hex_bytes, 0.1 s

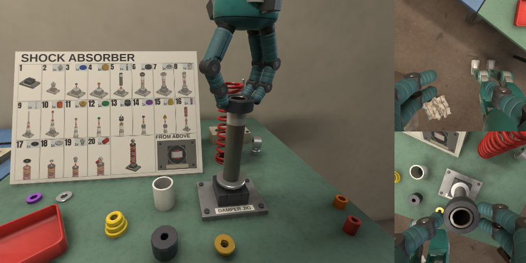R 61 64 272, 0 100 3, 85 -1 53, 41, tips 0 -29 145, 12 29 147, -12 29 146. L -367 -38 -109, 0 100 0, 79 0 61, 60, tips 0 39 145, 12 -38 146, -12 -38 146. Base. Head -38 25. Camera 273, 0 42 91, 100 0 0

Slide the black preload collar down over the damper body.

7FF80188B800800800CB680080080080080E801800800800800800800800800800861800800800800800800800800800800800800800800
